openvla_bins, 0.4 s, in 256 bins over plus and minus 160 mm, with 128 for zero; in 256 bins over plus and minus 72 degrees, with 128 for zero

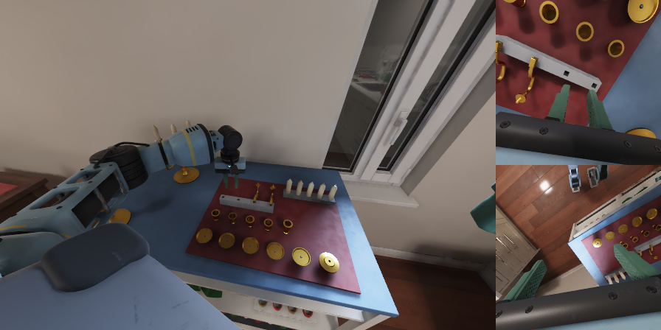R 251 58 109, 0 80 60, -86 -30 40, 110. L -67 81 675, -2 83 55, -100 -2 -1, 29. Base. Head 30 36. Camera 591, 0 -80 -59

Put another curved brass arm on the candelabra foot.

128 128 128 128 128 128 255 192 139 146 127 144 138 66 128 128 128 128 128
